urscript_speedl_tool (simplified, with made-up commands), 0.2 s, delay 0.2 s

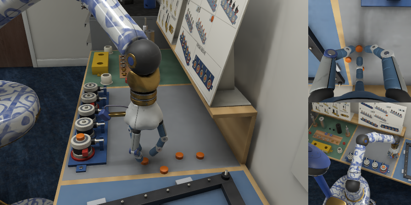R -21 443 536, -1 100 -1, 38 1 93, 28, tips 0 -22 146, 19 11 146, -19 11 146. Base. Camera 479, 1 49 87, 100 -1 0

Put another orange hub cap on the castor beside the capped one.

speedl(in_tool([-0.007, -0.001, 0.060, 0.00, 0.00, 0.00]), a=5)
rq_move(204)
set_thumb([0.000, 0.000, 0.000])
set_index([0.000, 0.000, 0.000])
set_middle([0.000, 0.000, 0.000])
set_base([0.000, 0.000, 0.00])
